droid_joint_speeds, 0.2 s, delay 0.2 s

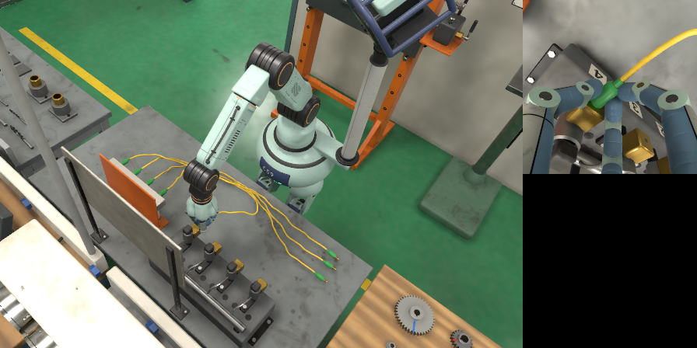R joints -3 24 100 -1 49 -102, 486 21 971, 0 0 -100, -26 97 0, 11, tips 0 -16 146, 11 11 145, -5 8 143. Torso joints 280. Base. Camera 981 515 2117, -53 -33 -78, -63 77 10

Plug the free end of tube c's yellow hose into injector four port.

[0.00, -0.02, 0.04, 0.00, -0.02, -0.01, 1.00, 0.000, 0.000, 0.000, 0.001, 0.008, 0.005, 0.006, 0.003, -0.003, 0.000, 0.000, 0.000, 0.00]
